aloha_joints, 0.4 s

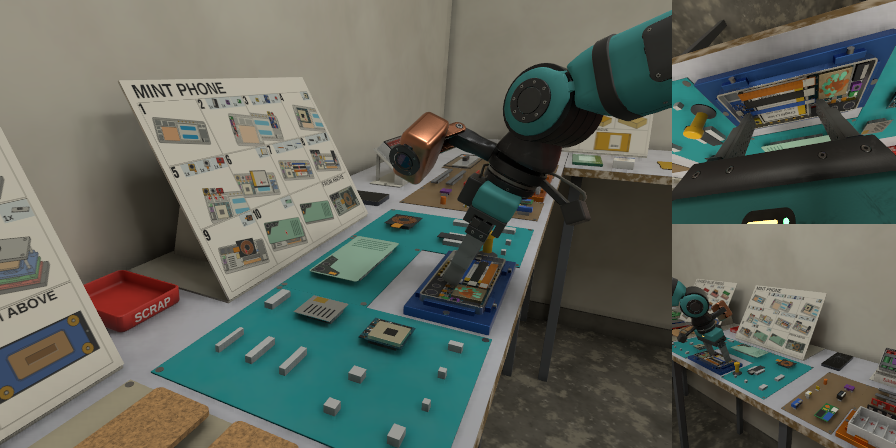R joints 25 -14 129 12 46 -32, 521 -176 30, 37 0 -93, 1 100 0, 85. Camera 406 419 275, 44 -84 -31, -89 -46 0
[0.435, -0.250, 2.250, 0.216, 0.802, -0.551, 0.77]

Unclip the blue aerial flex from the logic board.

[0.435, -0.259, 2.231, 0.210, 0.831, -0.542, 0.74]
